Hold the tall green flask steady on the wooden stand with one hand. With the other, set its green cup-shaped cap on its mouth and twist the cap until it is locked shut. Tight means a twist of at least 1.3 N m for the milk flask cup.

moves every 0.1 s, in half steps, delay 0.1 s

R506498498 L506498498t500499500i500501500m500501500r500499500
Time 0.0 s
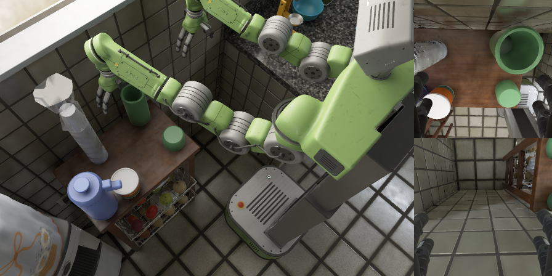C565 R497755477500600500428500430126t518426647i518574647m482574647r482426647e566710446 L429755411500600500572500570126t518574647i518426647m482426647r482574647e498710378

R500502494504498505500 L516504498t500494500i500506500m500506500r500494500
R493508483512496513500e499514496 L530514496t500488500i500512500m500512500r500488500e516530500
R486516471522492525500 L552530494498500501500t500488500i500512500m500512500r500488500
R481522455534488538500 L571540488t500494500i500501500m500501500r500499500
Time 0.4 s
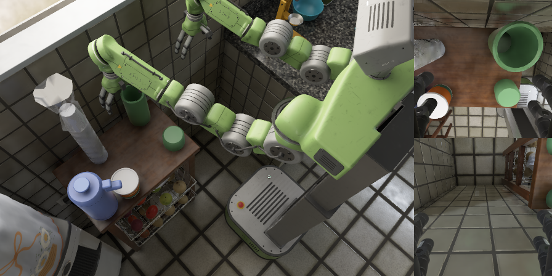C565 R494756474492599507430499428126t518426647i518574647m482574647r482426647e569715441 L434758411500600500572500570110t518563647i518437647m482437647r482563647e502715377

R485528446541486549500 L587548486498502501500t500492502i500515503m500515503r500485503
R488528441544484554500 L597550483499502502500t500503500i500503500m500503500r500497500
R491526440545484558500 L603552481t500501499i500502499m500502499r500498499
R495526445543484556500 L605552481502500499500t500501499i500495498m500495498r500505498
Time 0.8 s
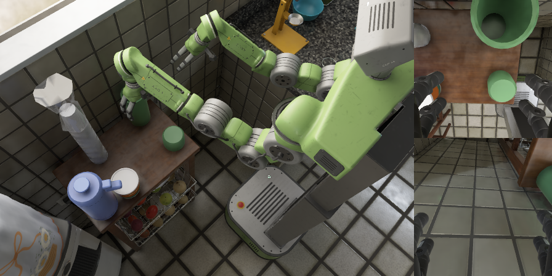C565 R489762464456583533439499421126t518426647i518574647m482574647r482426647e585745427 L453769407498600499572502569103t518562647i518443648m482443648r482557648e519728372

R499524451540484553500e558574469 L603550481t500487501i500516501m500516501r500484501e581554465
R500522456534482548500e553540475 L600544480t500499500i500500499m500500499r500500499e578558466
R504518462530484546500e559526481 L588534481499498496500t500501499i500498499m500498499r500502499e565550471
R508514471523486537500e554522487 L568516485e544528479
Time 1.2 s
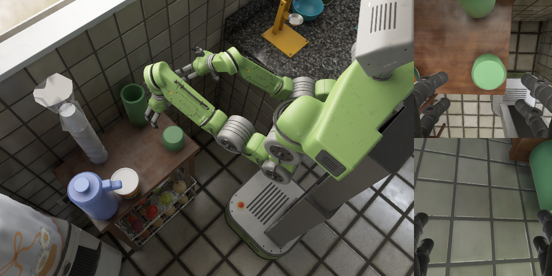C565 R488765455429555543448500414126t518426647i518574647m482574647r482426647e604759419 L472777403498600500572501569096t518558647i518445647m482445647r482555647e536740364

R507510481515490525500 L545504489e524510489
R504506491 L522500496499500496500e507502496
R501504498502498506500
R501500502501500502500
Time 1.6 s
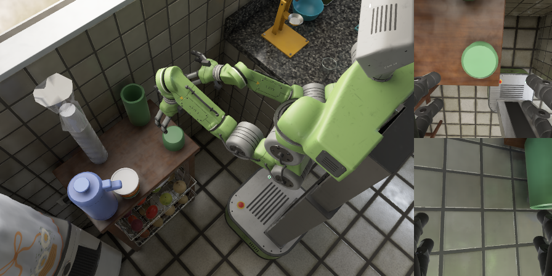C565 R488766452421544543452500412126t518426647i518574647m482574647r482426647e610763417 L478778402499600500572500570103t518559646i518441646m482441646r482559646e539741363

hold
hold
R506496498
R508496498 L508496498
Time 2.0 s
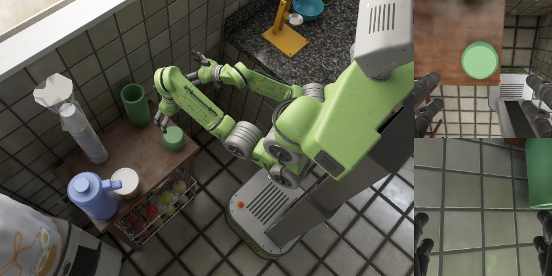C565 R488766452421544543452500412126t518426647i518574647m482574647r482426647e611763417 L478778402500600500572500570103t518559646i518441646m482441646r482559646e539741363

R508496498e478560502 L508496498e502496499
Le502496499
hold
hold
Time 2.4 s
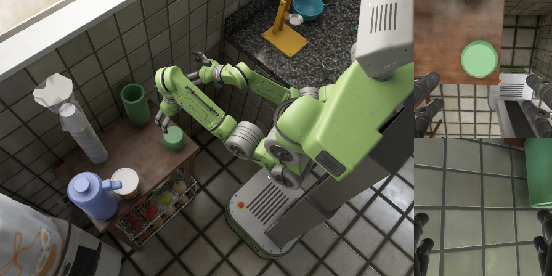C565 R489765452421543543452500412126t518426647i518574647m482574647r482426647e609770418 L478778402500600500572500570103t518559646i518441646m482441646r482559646e540740362

hold
R504504501 L504502499
R504516501e498518501 L504516499e499520502
R502534499e498536501 L504532501e497538503
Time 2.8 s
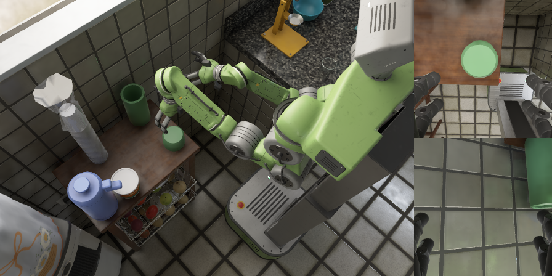C565 R489767452421544543452500412126t518426647i518574647m482574647r482426647e608771418 L478779402500600500572500570103t518559646i518441646m482441646r482559646e540742362

R502550499e498550501 L502548501e499552502
R500554500e500552500 L501554502e498554501
R502558501e502554499 L502560499e500558500
R504552499e500550500 L504552499e500554500
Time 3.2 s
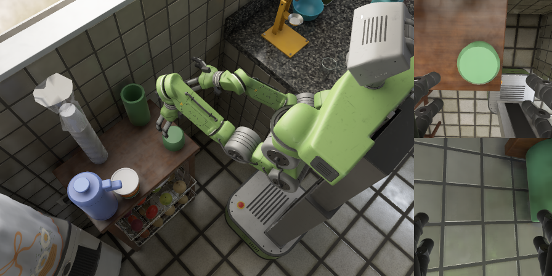C565 R489777452421544543452500412126t518426647i518574647m482574647r482426647e608779418 L478789402500600500572500570103t518559646i518441646m482441646r482559646e540750363

R504544499e500546500 L504544499e500548500
R504532499e496542501 L504532499e498536501
Re494528502 L502516499e498522501
hold
